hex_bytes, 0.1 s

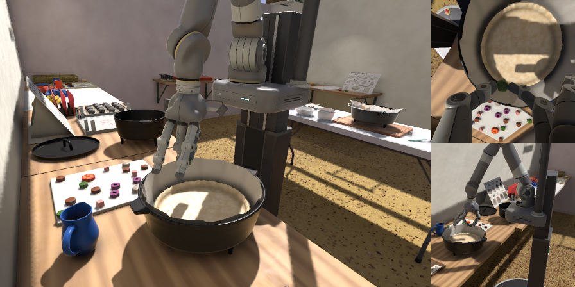R -66 270 610, -1 100 -2, -27 -2 -96, 21, tips 0 -24 175, 30 121 161, 0 20 178, -30 117 163. Base. Camera 439, 2 35 94, 100 -5 0

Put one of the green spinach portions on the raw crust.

90582E81B800800800E25800800800800800800800800800800800800800800800
